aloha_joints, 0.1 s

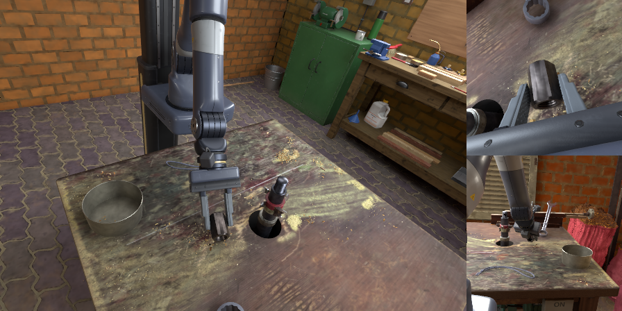R joints 25 46 100 -12 -13 -167, 580 -233 50, 69 -27 -68, -42 -91 -6, 40. Torso joints 514. Camera 822 -488 529, -54 57 -62, 62 77 16
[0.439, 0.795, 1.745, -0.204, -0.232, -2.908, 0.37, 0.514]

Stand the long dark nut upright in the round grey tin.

[0.447, 0.716, 1.692, -0.154, 0.031, -2.884, 0.01, 0.514]
